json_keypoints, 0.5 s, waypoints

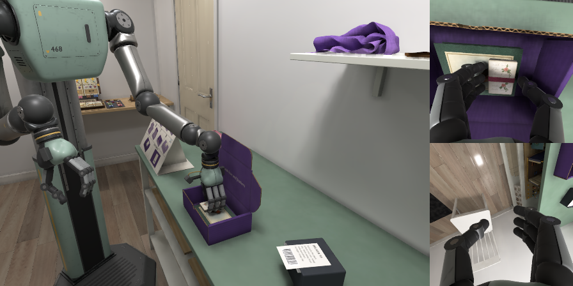R 439 -234 223, 42 0 -91, 63 71 30, 44, tips 0 -32 145, 23 30 147, 0 30 147, -23 30 147. L 605 149 47, 0 0 -100, -87 50 0, 59, tips 0 40 145, 23 -37 146, 0 -38 146, -23 -38 146. Base. Camera 1084 -509 591, -53 77 -36, 82 57 -1
{"right": {"points": [388.2, -234.6, 331.8, 418.7, -257.2, 213.5, 459.5, -211.4, 232.8], "thumb": [0.0, -32.0, 144.9], "index": [23.0, 30.0, 146.8], "middle": [0.0, 30.1, 146.6], "ring": [-23.0, 29.6, 146.7]}, "left": {"points": [605.4, 148.9, 167.3, 571.0, 168.3, 47.2, 639.8, 128.7, 47.3], "thumb": [0.0, 39.6, 144.8], "index": [23.0, -37.2, 146.5], "middle": [0.0, -37.5, 146.3], "ring": [-23.0, -37.6, 146.4]}, "base": [0.0, 0.0, 0.000]}

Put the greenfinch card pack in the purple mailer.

{"right": {"points": [387.8, -234.5, 332.1, 418.3, -257.1, 213.8, 459.0, -211.4, 232.9], "thumb": [0.0, -32.4, 144.8], "index": [23.0, 29.5, 146.8], "middle": [0.0, 30.3, 146.8], "ring": [-23.0, 29.7, 146.6]}, "left": {"points": [567.2, 135.9, 340.3, 567.6, 149.0, 214.5, 634.0, 109.4, 236.2], "thumb": [0.0, 39.8, 144.8], "index": [23.0, -37.6, 146.5], "middle": [0.0, -37.4, 146.3], "ring": [-23.0, -37.5, 146.4]}}
